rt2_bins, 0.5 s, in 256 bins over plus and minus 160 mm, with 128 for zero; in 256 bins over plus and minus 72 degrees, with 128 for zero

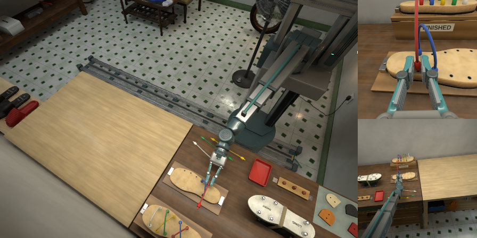R 852 -75 66, 96 13 -24, 13 -99 0, 12. Base. Camera 1109 -62 947, -45 -31 -84, -55 84 -1

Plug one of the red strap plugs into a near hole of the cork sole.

0 128 128 113 128 127 128 255 128 128 128
